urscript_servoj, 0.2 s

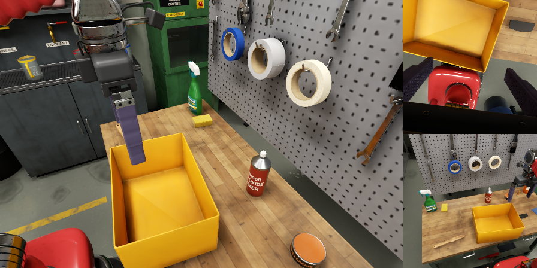R joints 3 -8 82 0 106 -3, 378 -18 416, 0 0 -100, 0 -100 0, 128. Camera 353 -388 687, 35 71 -62, 90 -44 0
servoj([0.0510, -0.1395, 1.4269, -0.0004, 1.8539, -0.0510])
rq_move(0)

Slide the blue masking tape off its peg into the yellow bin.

servoj([0.0495, -0.1386, 1.4262, -0.0003, 1.8539, -0.0495])
rq_move(80)
